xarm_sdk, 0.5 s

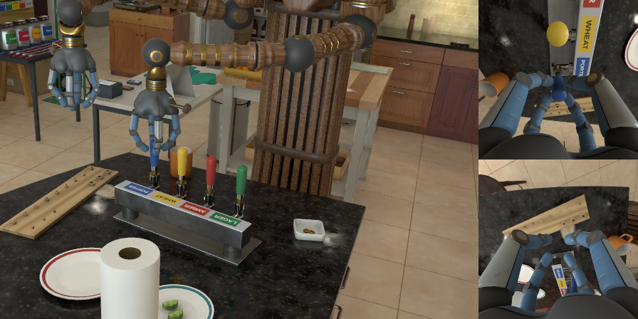R 782 -472 302, 0 0 -100, -49 87 0, 42, tips 0 -31 179, 31 0 179, 1 31 178, -31 0 179. L 784 -171 227, 0 0 -100, 75 66 0, 35, tips 0 27 179, 27 0 178, 0 -27 179, -27 0 179. Base. Camera 2074 653 860, -85 -36 -40, -42 90 8
right.set_servo_cartesian([782.2, -471.8, 301.9, -179.9, 0.0, -150.5])
right.set_gripper_position(182)
right.move_thumb(0.0, -30.7, 178.8)
right.move_index(30.7, 0.1, 178.7)
right.move_middle(0.5, 30.7, 178.5)
right.move_ring(-30.7, 0.2, 179.0)
left.set_servo_cartesian([783.9, -171.3, 227.0, -179.8, 0.0, 131.3])
left.set_gripper_position(150)
left.move_thumb(0.0, 27.1, 178.8)
left.move_index(27.2, 0.3, 178.3)
left.move_middle(0.4, -27.1, 178.9)
left.move_ring(-27.5, -0.3, 178.8)
base.move(0.0, 0.0, 0.0)

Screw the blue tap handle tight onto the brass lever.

right.set_servo_cartesian([782.3, -471.8, 301.8, -180.0, 0.0, -150.5])
right.move_thumb(0.0, -30.8, 178.8)
right.move_index(31.0, -0.5, 178.4)
right.move_middle(0.7, 30.6, 178.5)
right.move_ring(-30.6, 0.1, 179.0)
left.set_servo_cartesian([783.4, -170.6, 226.9, -179.9, -0.1, 185.5])
left.set_gripper_position(154)
left.move_thumb(0.0, 27.4, 178.4)
left.move_index(27.2, 0.4, 178.7)
left.move_middle(-0.4, -27.5, 179.0)
left.move_ring(-27.7, -0.3, 179.0)
base.move(0.0, -0.1, 0.0)
